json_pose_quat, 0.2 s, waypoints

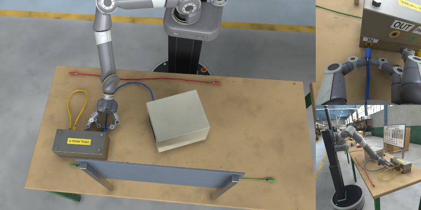R 651 -339 882, 75 -2 -66, 13 -98 18, 3, tips 0 -15 159, 30 95 176, 0 11 162, -30 95 177. Base. Camera 1115 97 2408, -39 -11 -91, -19 98 -3
{"arm": {"position": [0.651, -0.339, 0.882], "rotation": [0.054, 0.907, 0.095, 0.407], "gripper": 0.003, "thumb": [0.000, -0.015, 0.159], "index": [0.030, 0.095, 0.176], "middle": [0.000, 0.011, 0.162], "ring": [-0.030, 0.095, 0.177]}, "base": [0.000, 0.000, 0.000]}

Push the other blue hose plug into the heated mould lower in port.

{"arm": {"position": [0.656, -0.339, 0.883], "rotation": [0.055, 0.909, 0.089, 0.403], "gripper": 0.000, "thumb": [0.000, -0.007, 0.154], "index": [0.030, 0.094, 0.176], "middle": [0.000, -0.004, 0.153], "ring": [-0.030, 0.094, 0.177]}, "base": [0.000, 0.000, 0.001]}
